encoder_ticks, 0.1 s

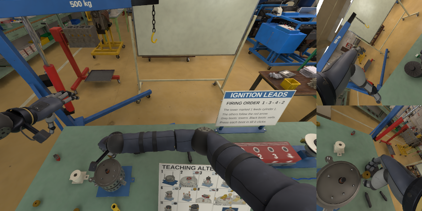R joints 56 -6 -93 82 30 -58 46, 407 232 982, 0 0 -100, 61 79 0, 38, tips 14 21 125, 24 74 126, 6 74 126, -10 40 66, -21 39 60. L joints -12 59 21 131 51 -60 3, 479 370 1203, 39 13 -91, -87 37 -32, 96, tips 15 33 109, 21 -127 110, 4 -127 111, -13 -128 107, -30 -123 86. Torso joints 892. Base. Camera 131 -3 1604, 69 -2 -72, -3 -100 0
2682,1977,988,2978,2393,1387,2570,38,14,21,125,24,74,126,6,74,126,-10,40,66,-21,39,60,1916,2722,2288,3538,2629,1363,2085,96,15,33,109,21,-127,110,4,-127,111,-13,-128,107,-30,-123,86,892,0,0,2048

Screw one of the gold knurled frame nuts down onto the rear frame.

2685,1953,993,2937,2406,1400,2554,39,15,20,125,23,74,125,6,74,125,-10,40,66,-21,39,60,1917,2722,2287,3537,2629,1364,2084,96,15,33,109,21,-127,109,4,-127,111,-13,-128,107,-30,-123,85,892,0,0,2048
